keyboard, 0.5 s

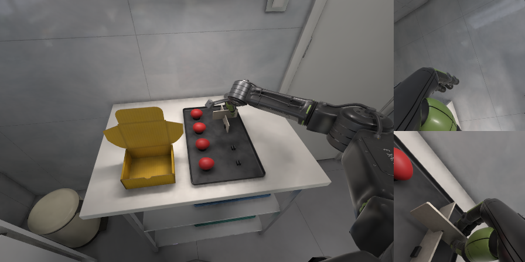R 153 497 589, 24 96 12, -16 -8 98, 0, tips 15 40 124, 24 54 126, 6 55 125, -10 43 56, -22 42 51. L -510 173 58, 50 -11 86, 80 -31 -51, 96, tips 15 12 123, 21 -106 124, 4 -106 125, -13 -107 122, -28 -104 102. Base. Head -13 46. Camera 1374, 0 72 69, 100 0 0

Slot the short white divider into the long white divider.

R> a1 f23
